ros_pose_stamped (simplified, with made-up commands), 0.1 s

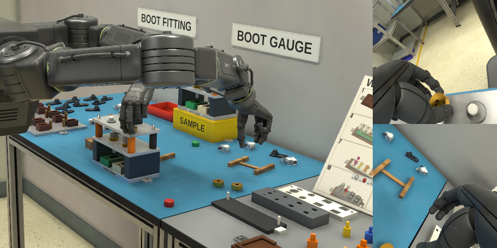R 584 -300 122, 0 0 -100, 99 12 0, 42, tips 13 12 105, 20 67 105, 5 66 105, -8 33 55, -18 33 50. L 360 -121 138, -1 0 -100, 81 59 -1, 16, tips 21 -26 104, 21 -56 105, 2 -53 105, -9 -36 47, -18 -35 43. Base. Camera -338 -1383 549, 54 80 -27, 83 -55 4
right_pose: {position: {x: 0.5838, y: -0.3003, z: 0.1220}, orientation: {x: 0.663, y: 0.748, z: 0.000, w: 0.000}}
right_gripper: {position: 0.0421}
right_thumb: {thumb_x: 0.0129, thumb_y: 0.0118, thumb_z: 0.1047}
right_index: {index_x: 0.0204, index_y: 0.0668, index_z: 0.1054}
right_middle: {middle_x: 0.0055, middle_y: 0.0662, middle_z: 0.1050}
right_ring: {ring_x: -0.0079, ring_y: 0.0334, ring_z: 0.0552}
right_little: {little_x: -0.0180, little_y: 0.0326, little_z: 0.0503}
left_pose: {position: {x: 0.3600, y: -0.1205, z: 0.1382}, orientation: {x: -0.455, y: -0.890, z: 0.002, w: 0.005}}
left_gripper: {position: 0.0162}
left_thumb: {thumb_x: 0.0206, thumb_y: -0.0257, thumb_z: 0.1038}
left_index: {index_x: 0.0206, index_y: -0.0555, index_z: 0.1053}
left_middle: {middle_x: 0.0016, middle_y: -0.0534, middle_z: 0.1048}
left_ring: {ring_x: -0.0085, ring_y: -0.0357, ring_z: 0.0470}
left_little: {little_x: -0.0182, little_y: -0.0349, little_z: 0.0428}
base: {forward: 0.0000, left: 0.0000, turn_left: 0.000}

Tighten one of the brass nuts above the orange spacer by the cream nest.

right_pose: {position: {x: 0.5834, y: -0.3003, z: 0.1225}, orientation: {x: 0.663, y: 0.748, z: 0.000, w: 0.000}}
right_gripper: {position: 0.0422}
right_thumb: {thumb_x: 0.0130, thumb_y: 0.0122, thumb_z: 0.1047}
right_index: {index_x: 0.0204, index_y: 0.0664, index_z: 0.1054}
right_ring: {ring_x: -0.0080, ring_y: 0.0337, ring_z: 0.0554}
right_little: {little_x: -0.0178, little_y: 0.0329, little_z: 0.0496}
left_pose: {position: {x: 0.3601, y: -0.1228, z: 0.1384}, orientation: {x: -0.592, y: -0.806, z: 0.000, w: 0.001}}
left_gripper: {position: 0.0000}
left_thumb: {thumb_x: 0.0088, thumb_y: -0.0574, thumb_z: 0.0878}
left_index: {index_x: 0.0174, index_y: -0.0363, index_z: 0.0980}
left_middle: {middle_x: 0.0042, middle_y: -0.0375, middle_z: 0.0971}
left_ring: {ring_x: -0.0086, ring_y: -0.0362, ring_z: 0.0470}
left_little: {little_x: -0.0177, little_y: -0.0341, little_z: 0.0434}
